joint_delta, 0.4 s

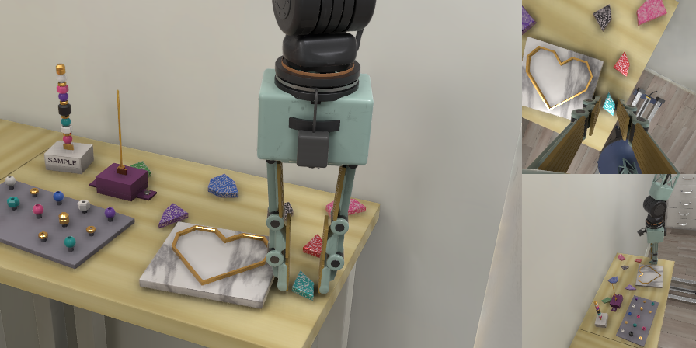R joints -39 46 111 -1 23 22, 589 455 32, 0 -1 -100, 31 -95 0, 36. Torso joints 154. Camera -129 234 560, 82 32 -47, 38 -92 3

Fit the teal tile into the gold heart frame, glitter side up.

R500501500500499500482
